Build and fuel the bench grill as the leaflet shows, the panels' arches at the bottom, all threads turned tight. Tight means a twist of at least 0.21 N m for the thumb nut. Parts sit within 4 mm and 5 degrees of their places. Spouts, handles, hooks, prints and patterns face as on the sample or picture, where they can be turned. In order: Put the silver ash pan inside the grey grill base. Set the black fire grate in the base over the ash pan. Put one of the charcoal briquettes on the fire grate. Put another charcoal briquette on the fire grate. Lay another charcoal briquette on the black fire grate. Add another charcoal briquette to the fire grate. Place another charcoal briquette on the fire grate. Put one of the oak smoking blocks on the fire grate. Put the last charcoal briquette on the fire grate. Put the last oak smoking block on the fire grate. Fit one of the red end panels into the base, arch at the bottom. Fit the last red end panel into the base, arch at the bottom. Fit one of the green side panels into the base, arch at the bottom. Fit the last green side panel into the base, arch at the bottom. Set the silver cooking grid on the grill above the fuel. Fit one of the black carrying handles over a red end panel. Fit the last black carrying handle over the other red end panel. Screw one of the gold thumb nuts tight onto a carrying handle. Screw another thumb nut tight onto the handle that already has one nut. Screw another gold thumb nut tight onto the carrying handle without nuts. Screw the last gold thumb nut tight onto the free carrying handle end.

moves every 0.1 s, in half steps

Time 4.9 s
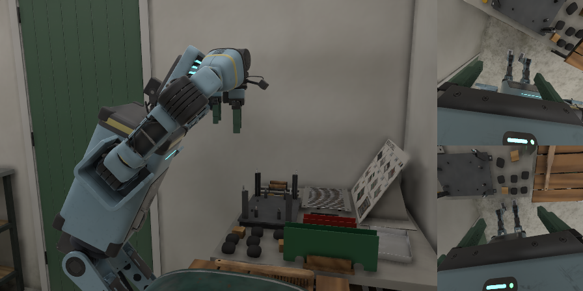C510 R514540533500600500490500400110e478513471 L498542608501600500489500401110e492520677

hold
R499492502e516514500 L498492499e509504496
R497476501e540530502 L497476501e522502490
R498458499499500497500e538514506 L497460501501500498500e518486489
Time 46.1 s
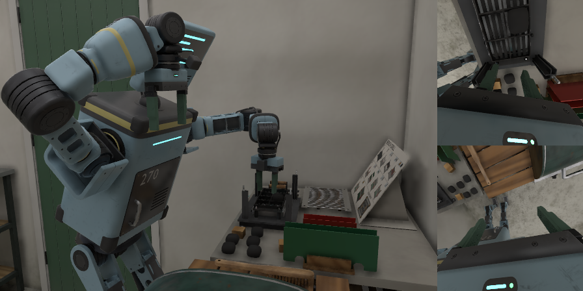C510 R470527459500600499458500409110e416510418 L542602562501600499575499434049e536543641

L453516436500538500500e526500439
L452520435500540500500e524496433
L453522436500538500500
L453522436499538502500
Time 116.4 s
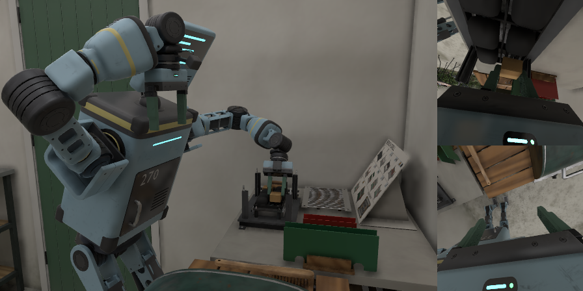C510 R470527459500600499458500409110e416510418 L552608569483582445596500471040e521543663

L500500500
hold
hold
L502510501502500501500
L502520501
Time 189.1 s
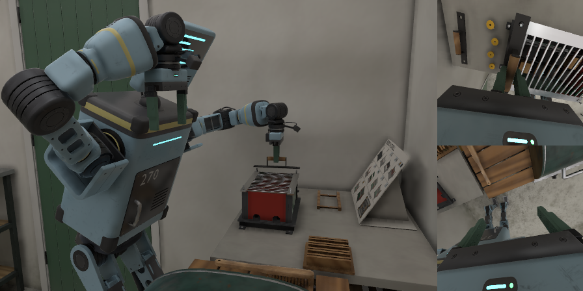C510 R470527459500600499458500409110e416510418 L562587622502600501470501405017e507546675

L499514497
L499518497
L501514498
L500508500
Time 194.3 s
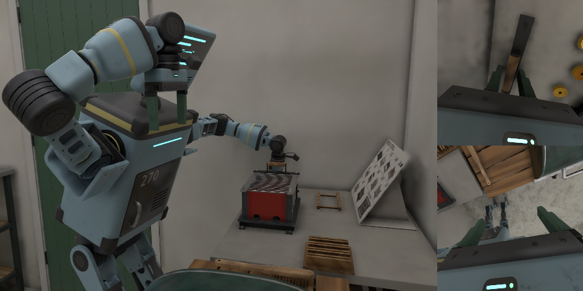C510 R470527459500600499458500409110e416510418 L574628671506598519471521407032e498553680

L500500500500502500468
hold
hold
hold
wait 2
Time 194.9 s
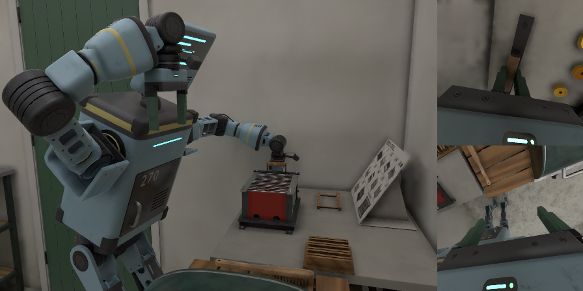C510 R470527459500600499458500409110e416510418 L574628671507598519470521407017e498553680

L500490500
L500476500
L499452497
L499430495
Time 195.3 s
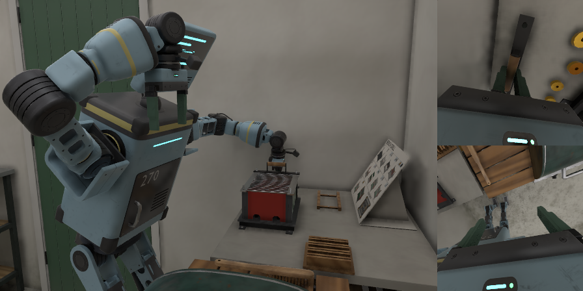C510 R470527459500600499458500409110e416510418 L574621670507598519470521407017e497553680

L497410485
L493402475
L490400462
L487404451
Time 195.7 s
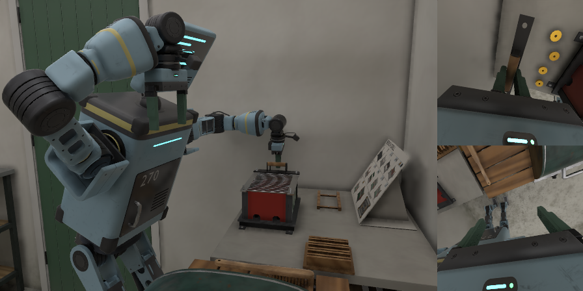C510 R470527459500600499458500409110e416510418 L572600664507598520470521407017e495551681

L485412438
L482422427
L478432418
L476444410
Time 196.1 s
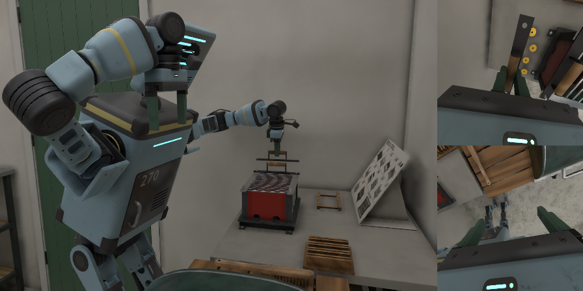C510 R470527459500600499458500409110e416510418 L568586651507598520470521407017e500550679

L476454405
L474462400
L474470397
Re500500500 L472476396e544478468
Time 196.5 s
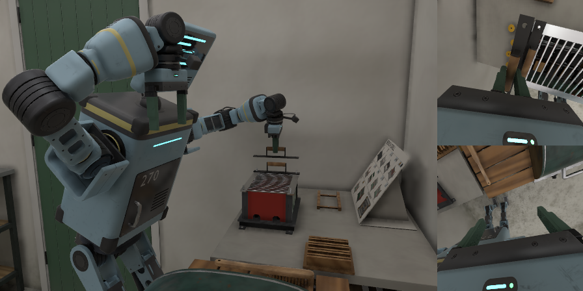C510 R470527459500600499458500409110e416510418 L562577627507598520470521407017e509547674

L472484396497500501500e546474464
L472486396e549474459
L471492394
L471494394
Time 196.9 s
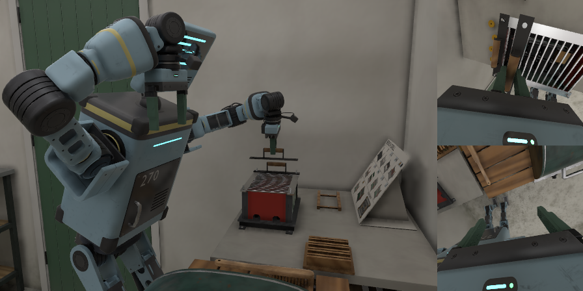C510 R470527459500600499458500409110e416510418 L555574605507598519470520407017e519541665

L471496394
L470498395498500499500e550468434
L471502398e544458431
L472504396e541458424
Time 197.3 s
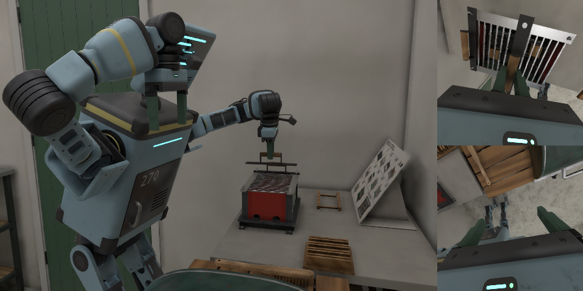C510 R470527459500600499458500409110e416510418 L550574586507598519471520407017e530535650

L472510396e537458415
L473520399e535472414
L476534410e531490418
L480544426e525506432
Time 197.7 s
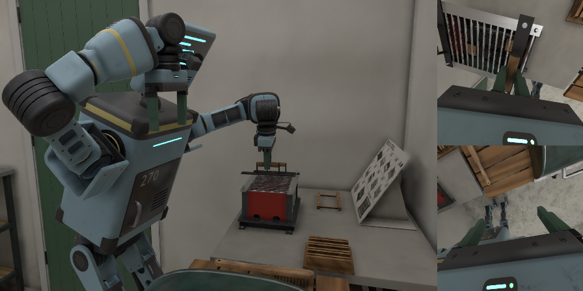C510 R470528458500600500458500409110e416510418 L543581563507598519470520407017e538529632

L488540452e516508456
L494536478
L499524495
hold
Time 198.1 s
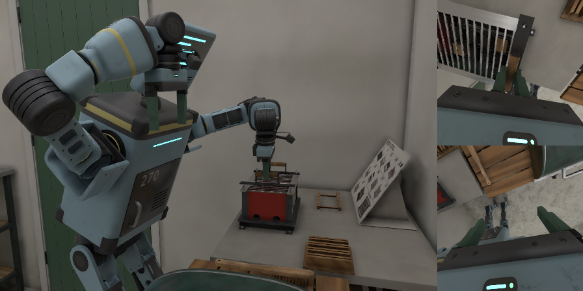C510 R470527459500600499458500409110e416510418 L542587558507598518470520407017e540531625

L500500500
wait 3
L499506502
L497514501499500502500
L498518499
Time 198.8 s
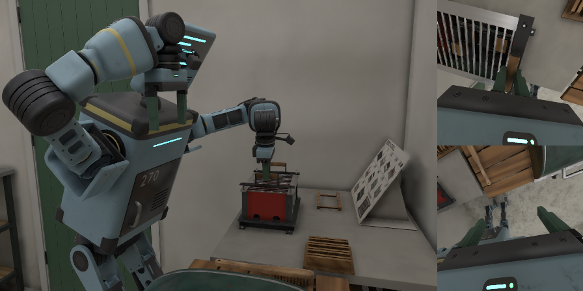C510 R470527459500600499458500409110e416510418 L542588558507598518470519406017e540532625

L500516500
hold
hold
hold
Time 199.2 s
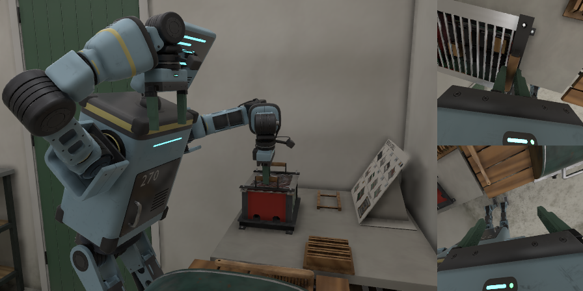C510 R470527459500600499458500409110e416510418 L542591558506598518470519406017e541534626

L500504500
L500508500
L500510500
L500510500
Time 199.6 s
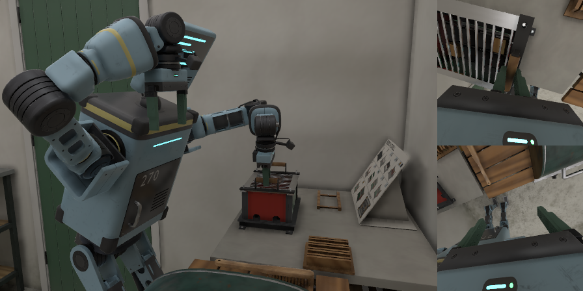C510 R470527459500600499458500409110e416510418 L542592558506598518470519406017e541534626

L500506500
hold
hold
L500502500500500500515
hold
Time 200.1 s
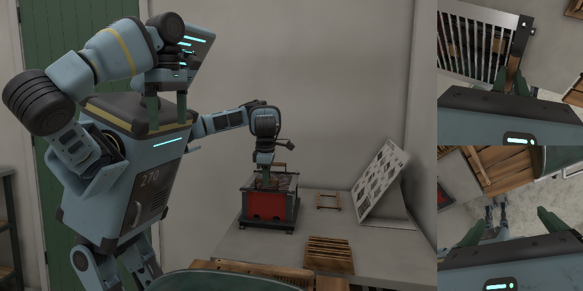C510 R470527459500600499458500409110e416510418 L542593558506598518470519406018e541535625

hold
hold
L500494500
L500484500
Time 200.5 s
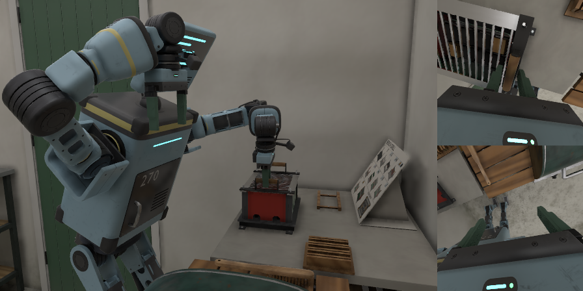C510 R470527459500600499458500409110e416510418 L542592558506598518470519406032e541535625

L502472501
L502460504
L509454517
L522458538497500501500
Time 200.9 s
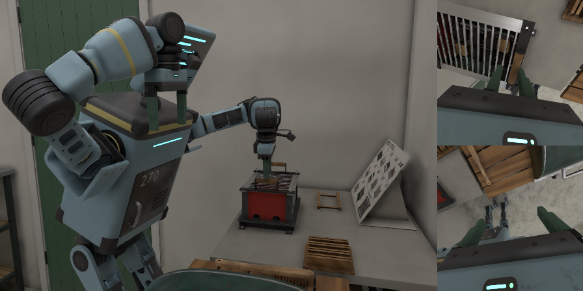C510 R470527458501600499458500409110e416510418 L543584560506598518470519406032e540532627

L533468563496500502509e477494565
L543476582496500502500
L548484590495498501500
L551490592495498501500
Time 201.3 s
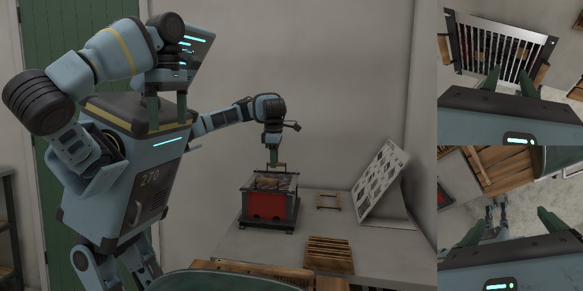C510 R470527459501600499458500409110e416510418 L551579575505599514470515406041e534533643

L550494593495500501500
L550496593495500501500
L550498593495500501500
L550500593495500501500e464514551
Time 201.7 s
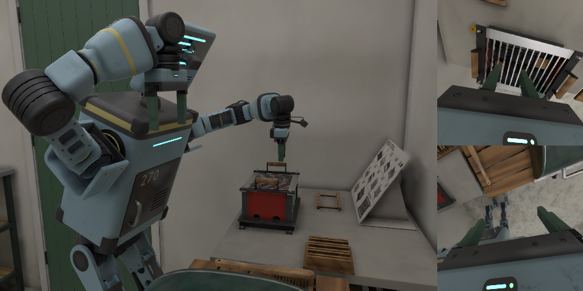C510 R470527459501600499458500409110e416510418 L564578598503600509470510405041e525538657

L551502592495500501500e464512542
L551500592495500501500e469514533
L551500592495500501500e474514529
L549502591495500501500e478510522
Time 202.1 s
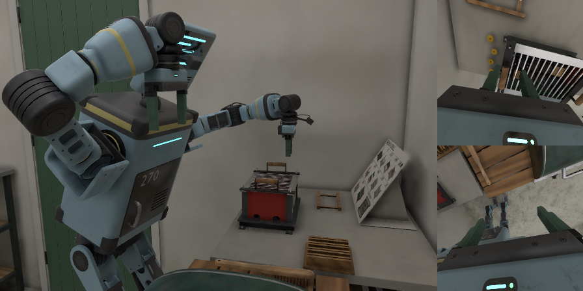C510 R470527459501600499458500409110e416510418 L573578615502600505470505405041e518541665

L544504583495500501500
L539508573
L532528557497500501500
L526556547
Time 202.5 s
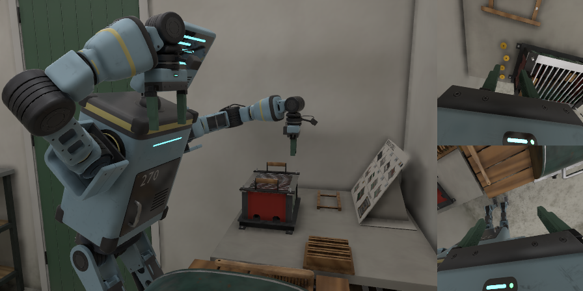C510 R470527459501600499458500409110e416510418 L582581631500600501470501405041e516543668

L520582537498498499491
L515598527
L511604518
L507608511
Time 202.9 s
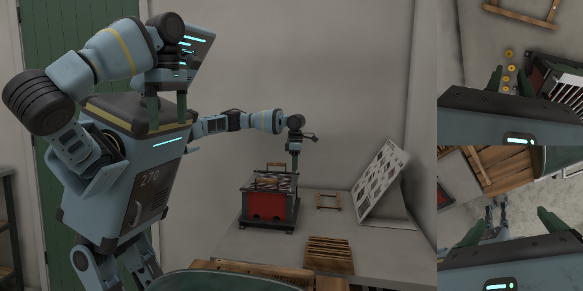C510 R470527459501600499458500409110e416510418 L585601637500600500471500404032e515548669

L503604506500500500509
L502596504
L502578501e508508493
L500556500
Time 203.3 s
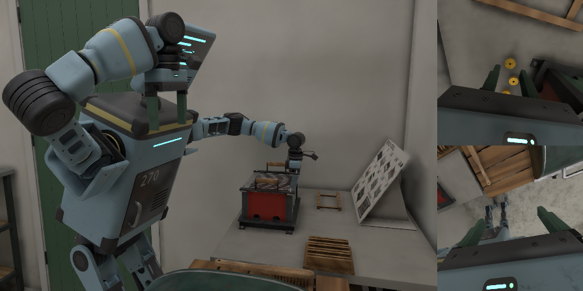C510 R470527459500600499458500409110e416510418 L586623638500600500471500404041e516551668

L500532500
L500516500
L500506500
hold
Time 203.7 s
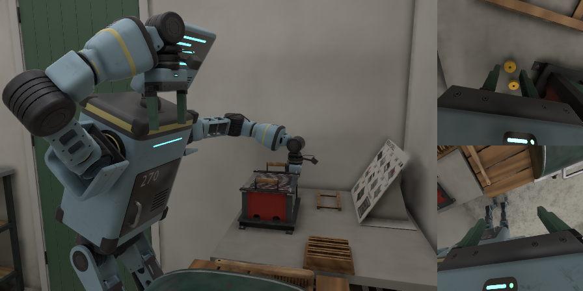C510 R470527459501600499458500409110e416510418 L586626638500600500471500404041e517552667

hold
L500508500
L500516500498502499500
L500526500
L502532501
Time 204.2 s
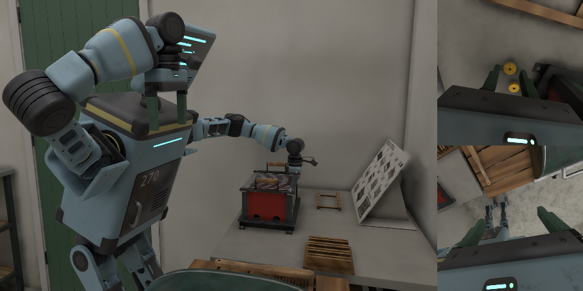C510 R470527459500600499458500409110e416510418 L586629638501600499470500405041e517552667

L501528498
L501518498
L500508500
hold
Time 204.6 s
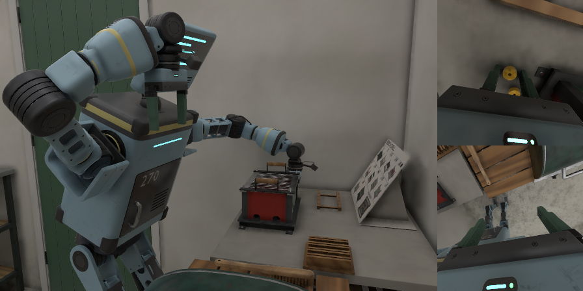C510 R470527459500600499458500409110e416510418 L586634638501600499470500405041e518554666

hold
L500500500500500500460
hold
hold
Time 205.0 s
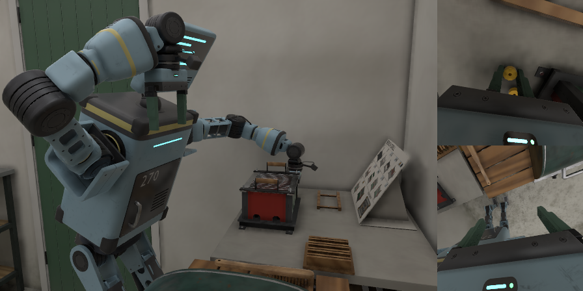C510 R470527459500600499458500409110e416510418 L586634638501600499470500405027e518554666

hold
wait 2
L500488500
L500474500
L500448500
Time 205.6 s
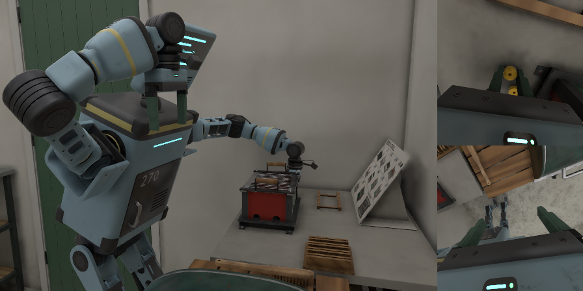C510 R470527459500600499458500409110e416510418 L586631638501600499470500405027e518553667

L500426500
L498406496500498500500
L497394489500496500500
L493392473499494502500
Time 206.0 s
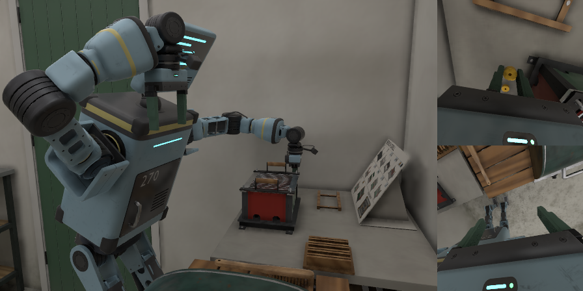C510 R470527459500600499458500409110e416510418 L586612637501600499471500404027e515550669

L489400459501490503500e505472496
L484412440502484501500
L479424424500480500500
L476440410500476500500
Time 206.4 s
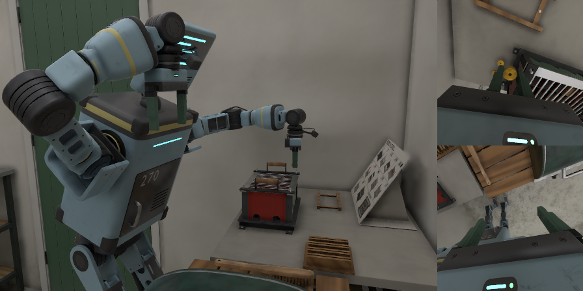C510 R470527459500600499458500409110e416510418 L582593625501600500482500402027e517545667

L473454402499474502500
L473468395499474502500
L471480394500474500500
L470488391500472500500e535476455
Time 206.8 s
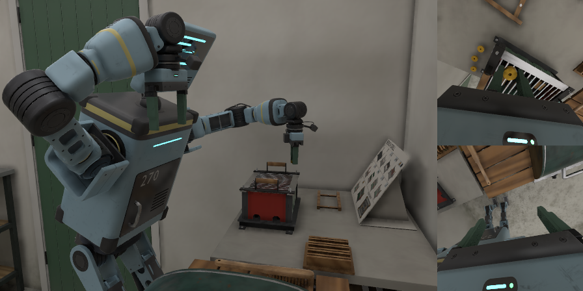C510 R470527459500600499458500409110e416510418 L576585603501600500501500400027e524541660

L470494391500470500500
L470496391500472500500
L470502391499472502500
L471500389497470501500e537484431
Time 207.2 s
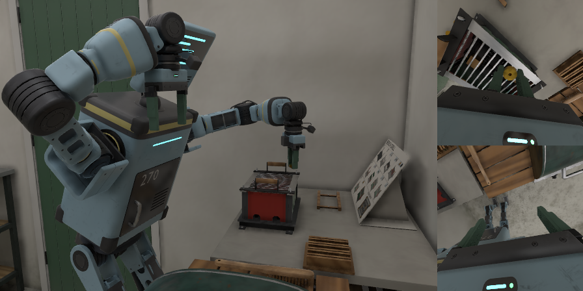C510 R470527459500600499458500409110e416510418 L571584583501600501519501402027e532537647

L470500391498470499500e534478425
L471502398500474500500
L473504406500476500500
L481510429500480500500
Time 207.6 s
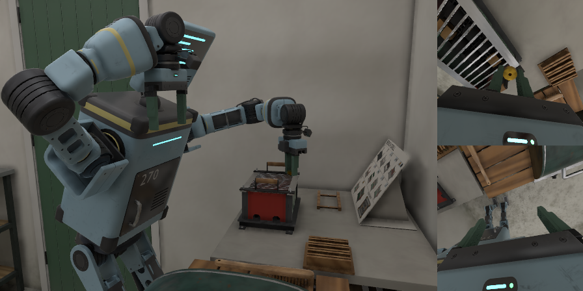C510 R470527459500600499458500409110e416510418 L564585558500600501541501409027e539534631

L488508452498488499500
L494508478498494499500
L497504494
hold
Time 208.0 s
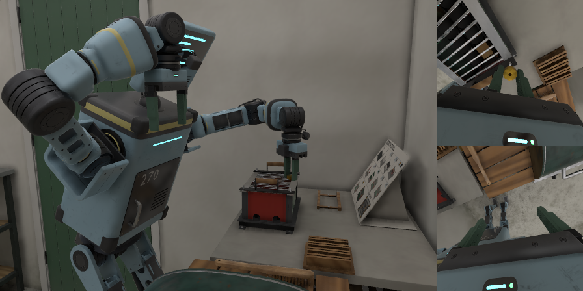C510 R470527459500600499458500409110e416510418 L562586551501600500547500412027e541534626

hold
hold
L502510501
L500522500501500503500
L500530500
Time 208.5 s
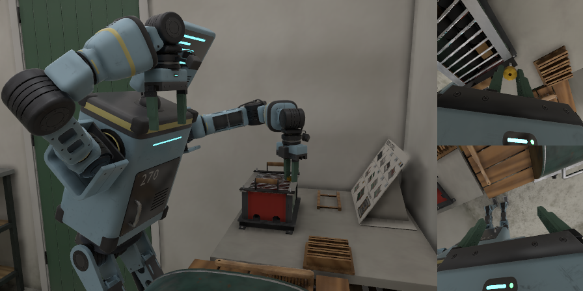C510 R470527459501600499458500409110e416510418 L562588551501600500547500412027e541535626

L501532498e502508501
L500528500e502504497
L498522499
L500516500
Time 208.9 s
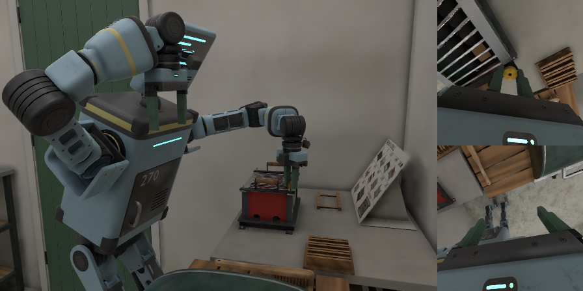C510 R470527459501600499458500409110e416510418 L562594551500600500547500412027e541537625

L499518502500504500500
L500508500500522500500
L500502500500548500500
L500502500500574500500
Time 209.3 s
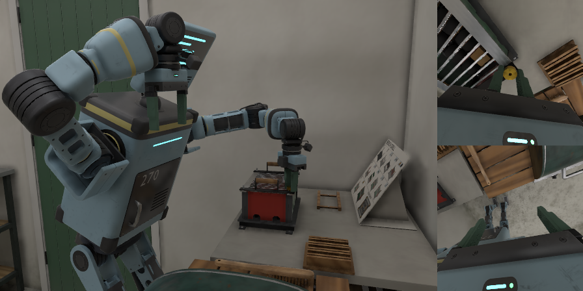C510 R470527459500600499458500409110e416510418 L562596551500600500531500405027e541538626

L499502502502594501500e501502498
L499502502500602500500
L500500500500604500500
L500500500500606500500e501504498
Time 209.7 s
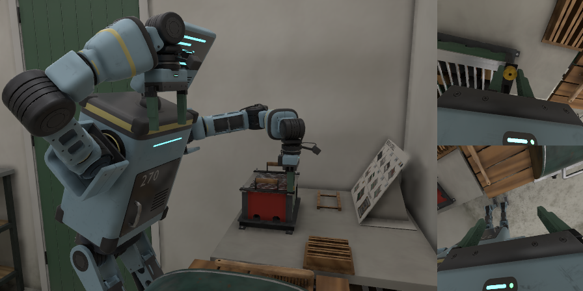C510 R470527458500600499458500409110e416510418 L562596551501600500469500405027e542540626

L500500500500604500500
L500500500501606498500
L502500501500606500500e500502500
L502500501500606500500
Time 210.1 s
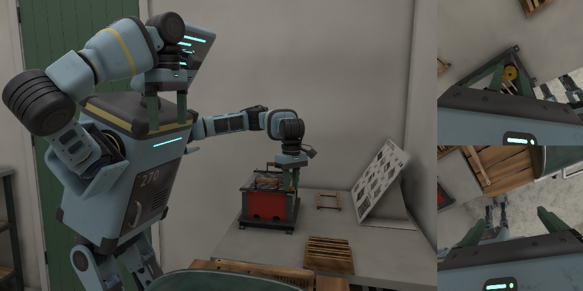C510 R470527459500600499458500409110e416510418 L562597551501600500407501463027e542540626

L502500501501606498500
L502500501500604500500
L502500501500606500500e500502504
L502500501501604498500
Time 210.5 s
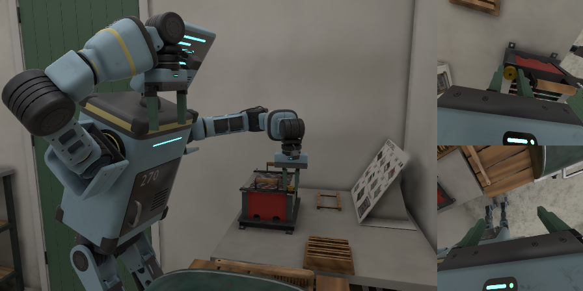C510 R470527459500600499458500409110e416510418 L562597551501600500408501539027e542542626

L502500501500604500500
L502500501498604499500e499502502
L501500498498604499500
L501500498500606500500
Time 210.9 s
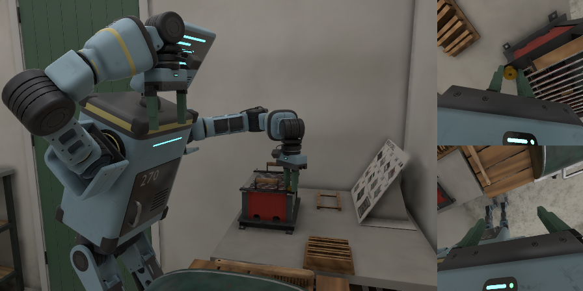C510 R470527459501600499458500409110e416510418 L562597551501600499453501588027e542542626

L501500498498606499500e501500498
L500500500498606499500
L500500500498606499500
L500500500500606500500
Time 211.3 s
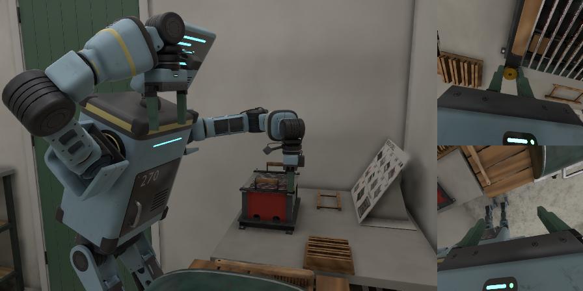C510 R470527459500600499458500409110e416510418 L562597551500600499537501593027e542543627

L501500498498602499500e500500500
L501500498498588499500
L500500500500570500500
L500500500500542500500
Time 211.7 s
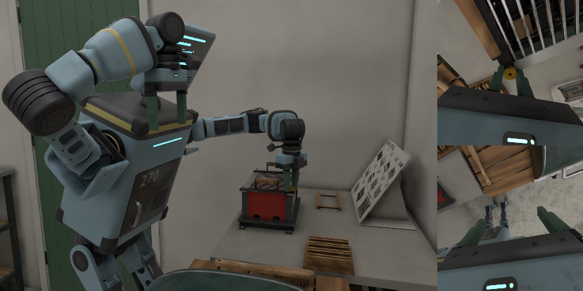C510 R470527459501600499458500409110e416510418 L562597551500600499583501556027e542544626

hold
hold
hold
L500500500500484500510
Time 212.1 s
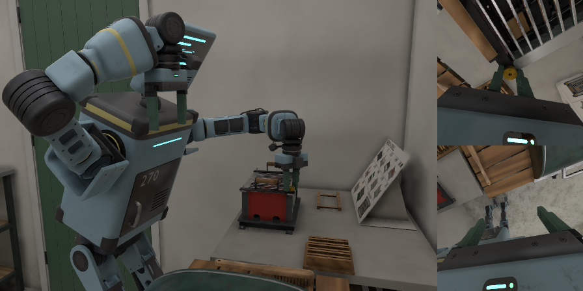C510 R470527459500600499458500409110e416510418 L562597551500600499589500546027e542544626

L500500500501464498509
L500500500501432498500e500490496
L500500500500404500500
L500500500500390500500
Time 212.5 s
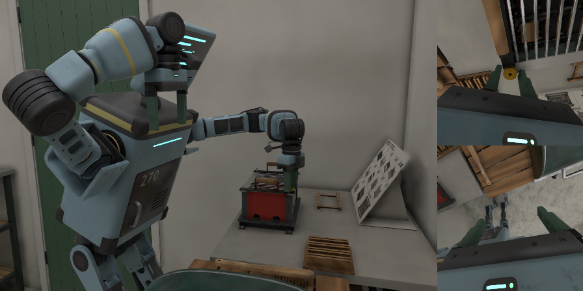C510 R470527459501600499458500409110e416510418 L562597551501600500559500581036e542543626

L500502500500388500500
L501500498500388500500e500496500
L500500500500388500500
L500498500500388500500e499488497
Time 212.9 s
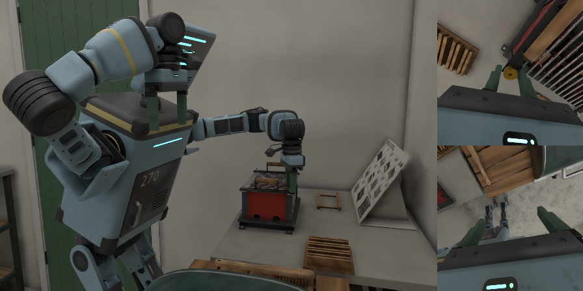C510 R470527459500600499458500409110e416510418 L562597551501600500480500598036e542543626

L500498500500388500500
L500500500500386500500
L500504500499386502500e500498500
L500500500500388500500
